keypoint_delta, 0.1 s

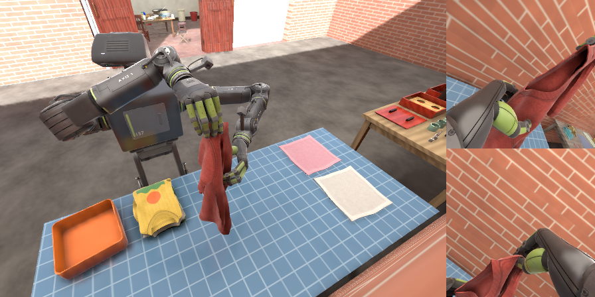R -16 293 384, 34 82 -47, 47 -58 -67, 0, tips 15 39 125, 22 50 126, 5 47 126, -13 47 122, -27 49 109. L -13 473 411, -81 18 -56, -57 -1 82, 46, tips 15 -16 124, 21 -77 125, 4 -77 125, -12 -78 121, -27 -80 110. Base. Camera 1607, 0 68 74, 100 0 0

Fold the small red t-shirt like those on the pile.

R500500500t503533484i496481491m500491495r500500500l500501500 L500500500503500496497500504t500501500i500499500m500500500
